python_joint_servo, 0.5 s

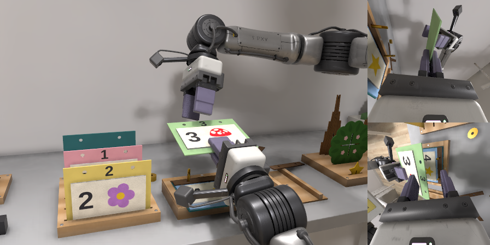R joints 81 40 -78 89 -70 83 -7, 550 -152 178, -20 46 -86, 76 -48 -43, 50. L joints 1 -7 -35 114 6 -15 80, 461 -91 139, 79 -57 24, -19 15 97, 4. Torso joints 361. Base. Camera 212 406 343, 53 -80 -28, -83 -56 4
right.servo_j([1.415, 0.698, -1.364, 1.550, -1.214, 1.453, -0.114])
right.gripper.move(0.050)
left.servo_j([0.023, -0.114, -0.614, 1.983, 0.113, -0.254, 1.392])
left.gripper.move(0.004)
torso.move(0.361)
base.move(0.000, 0.000, 0.000)

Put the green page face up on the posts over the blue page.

right.servo_j([1.372, 0.812, -1.421, 1.846, -1.612, 1.170, 0.063])
left.servo_j([-0.050, -0.161, -0.607, 2.103, 0.014, -0.666, 1.400])
left.gripper.move(0.000)
torso.move(0.360)
